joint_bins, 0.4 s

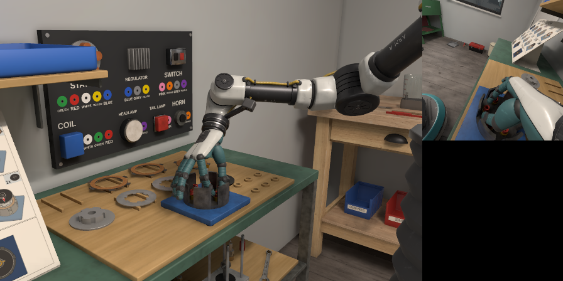R joints 8 49 82 91 -78 -42, 403 -398 62, -19 31 -93, 77 63 5, 59, tips 20 26 125, 21 60 126, 4 139 114, -16 134 108, -35 118 91. Torso joints 437. Base. Camera 506 402 405, -11 -95 -27, -99 12 1

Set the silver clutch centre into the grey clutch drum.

128 128 128 128 128 128 149 128 131 128 128 129 127 128 128 128 128 128 128 128 128 128 128 128 128 128
